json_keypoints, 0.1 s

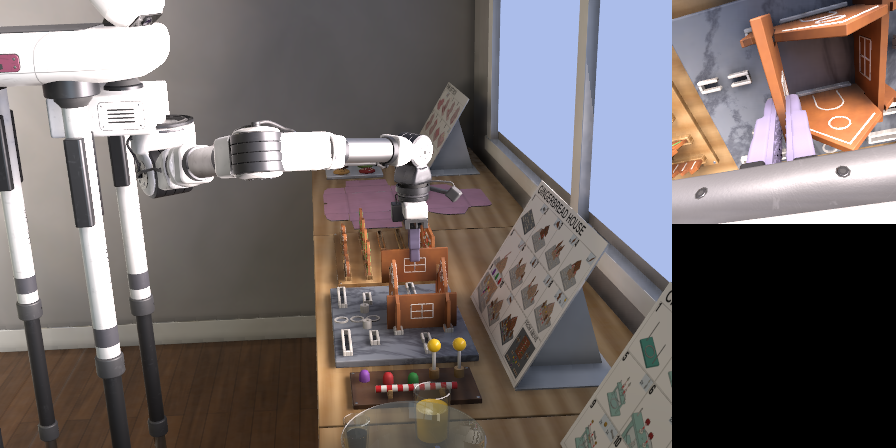R 753 -69 936, 1 -1 -100, 1 -100 1, 6. Base. Camera 589 -1731 1529, 0 95 -30, 100 -1 -4
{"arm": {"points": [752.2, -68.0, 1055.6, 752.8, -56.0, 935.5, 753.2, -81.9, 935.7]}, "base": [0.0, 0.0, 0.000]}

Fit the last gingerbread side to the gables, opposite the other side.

{"arm": {"points": [751.9, -68.9, 1035.6, 752.7, -58.4, 915.5, 753.0, -81.5, 915.7]}, "base": [0.0, 0.1, 0.000]}
